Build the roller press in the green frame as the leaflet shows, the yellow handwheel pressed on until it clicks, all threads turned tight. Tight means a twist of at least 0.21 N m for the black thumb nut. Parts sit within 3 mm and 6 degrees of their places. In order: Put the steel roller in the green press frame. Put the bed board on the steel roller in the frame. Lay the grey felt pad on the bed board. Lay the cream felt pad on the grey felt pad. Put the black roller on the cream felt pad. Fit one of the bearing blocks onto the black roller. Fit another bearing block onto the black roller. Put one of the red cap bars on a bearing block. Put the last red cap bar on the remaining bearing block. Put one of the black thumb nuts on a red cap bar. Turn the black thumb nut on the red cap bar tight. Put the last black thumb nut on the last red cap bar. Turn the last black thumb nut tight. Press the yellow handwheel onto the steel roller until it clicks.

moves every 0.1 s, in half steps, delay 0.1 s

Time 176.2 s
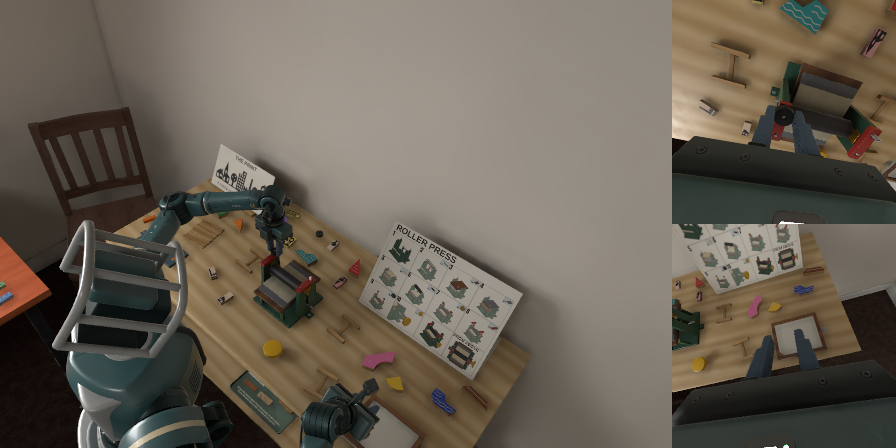C544 R529756376548571551573500432030e481742281 L464785512500600500572500431025e392750521

L500500500501614498500
L498500499501614498500
L498500499501612498500
L499500502500596500500
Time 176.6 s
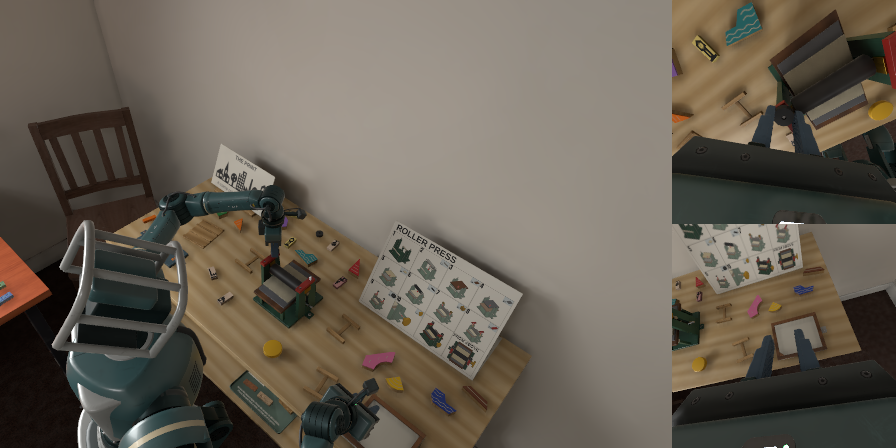C544 R529756376548571551573500432030e481742281 L464785512500600500493500400025e392750521

L499500502500578500500
L499500502500568500500e497490501
L499500502503566499500
L499500502503564499500
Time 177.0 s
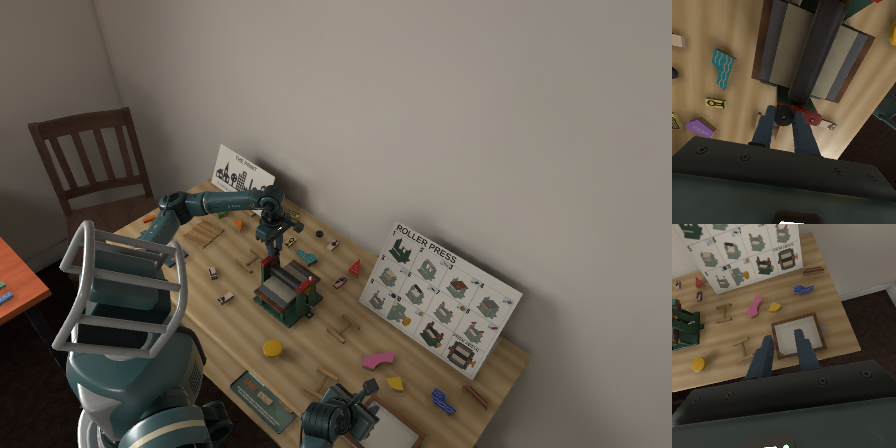C544 R529756376548571551573500432030e481742281 L464785512500600500435500424025e392749521

L499500502501564498500
L499500502501564498500
L499500502501566498500
L499500502501566498500
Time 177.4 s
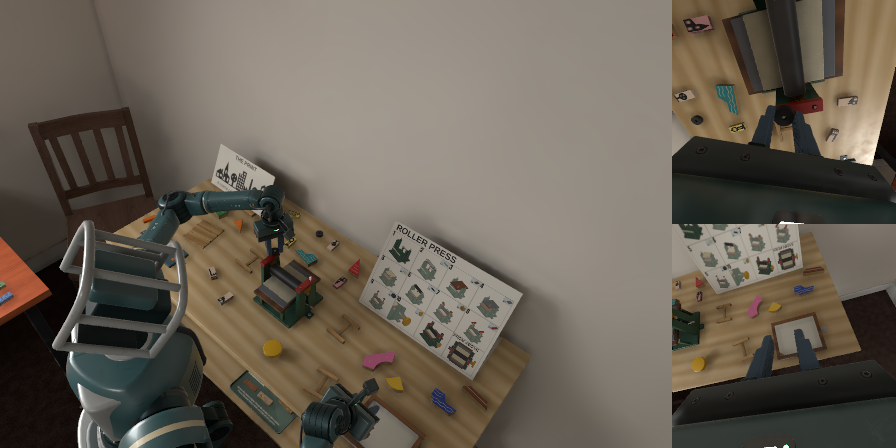C544 R529756376548571551573500432030e481742281 L464785512500600500407500464025e392749521

L499500502502564501500
L500500500500480500500
hold
hold
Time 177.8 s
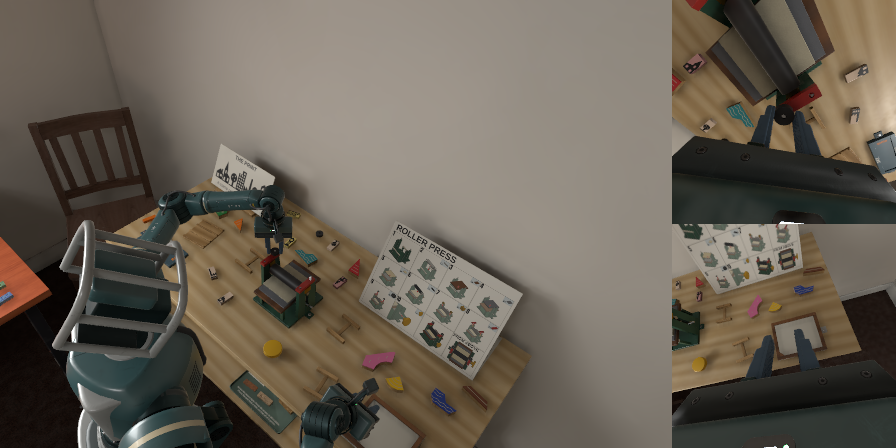C544 R529756376548571551573500432030e481742281 L464785512500600500401500486026e392749521

hold
hold
L500500500500524500500
L500500500500548500500
L500500500500558500500
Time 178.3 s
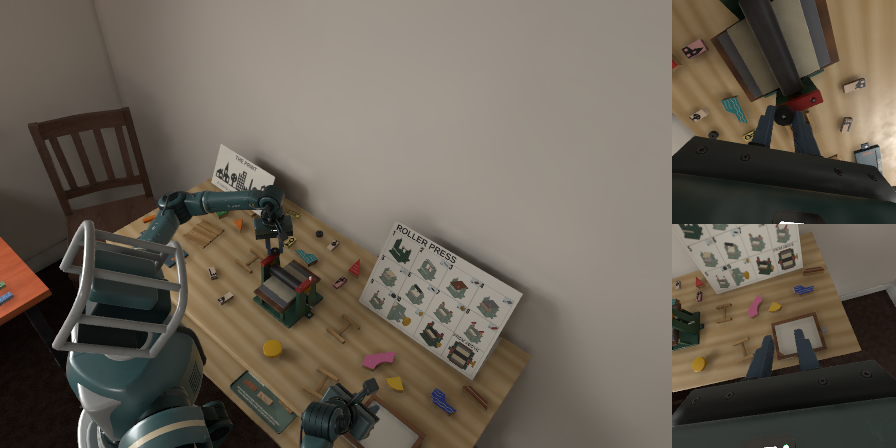C544 R529756376548571551573500432030e481742281 L464785512500600500401500485026e392749521

L498500499500558500500
L498500499500558500500
L498500499500558500500
L498500499500558500500
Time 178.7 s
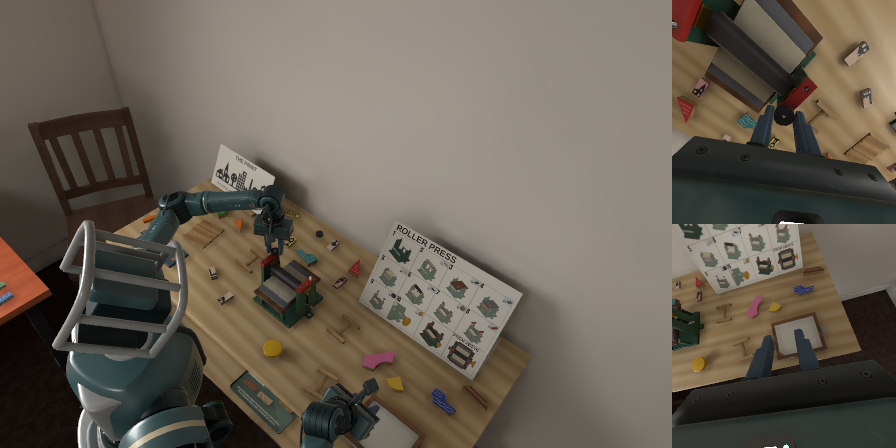C544 R529756376548571551573500432030e481742281 L464785512500600499404500528028e392749521

L500500500500554500500
L499500502500532500500
hold
hold
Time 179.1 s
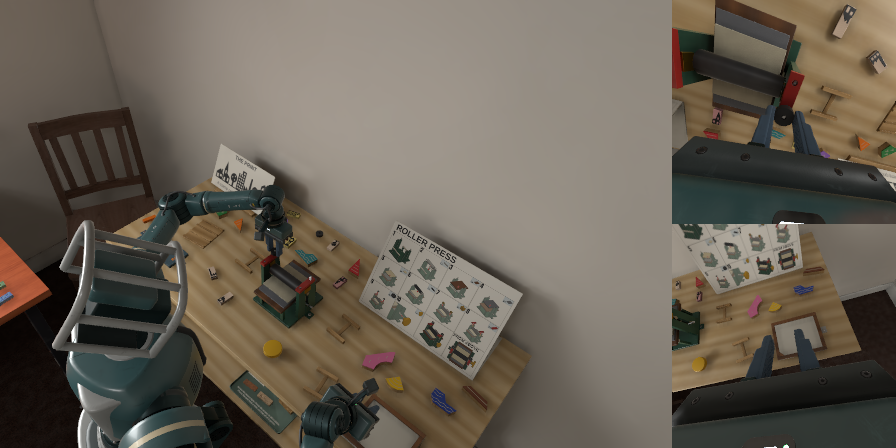C544 R529756376548571551573500432030e481742281 L464785512500600499420500560026e392749521

L499500502500500500513
hold
hold
hold
